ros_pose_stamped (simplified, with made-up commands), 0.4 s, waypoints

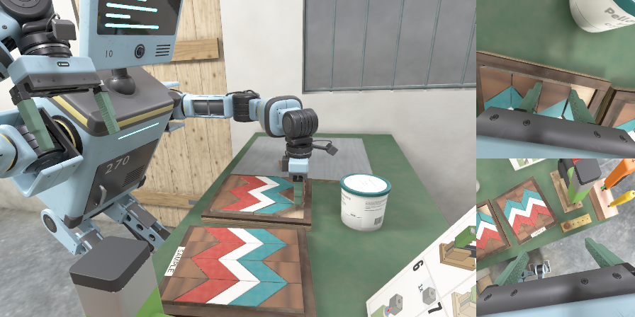R 399 -332 331, 33 -8 -94, -1 -100 8, 110. L 655 76 46, -1 0 -100, 19 -98 0, 53. Base. Camera 826 -625 444, -42 83 -36, 90 42 -7
right_pose: {position: {x: 0.3991, y: -0.3318, z: 0.3310}, orientation: {x: 0.985, y: 0.002, z: 0.167, w: 0.040}}
right_gripper: {position: 0.1100}
left_pose: {position: {x: 0.6547, y: 0.0757, z: 0.0462}, orientation: {x: 0.995, y: 0.097, z: -0.004, w: 0.001}}
left_gripper: {position: 0.0535}
base: {forward: 0.0000, left: 0.0000, turn_left: 0.000}

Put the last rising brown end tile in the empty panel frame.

right_pose: {position: {x: 0.3993, y: -0.3318, z: 0.3309}, orientation: {x: 0.985, y: 0.002, z: 0.167, w: 0.040}}
left_pose: {position: {x: 0.6547, y: 0.0757, z: 0.0462}, orientation: {x: 0.995, y: 0.097, z: -0.005, w: 0.002}}
left_gripper: {position: 0.0685}
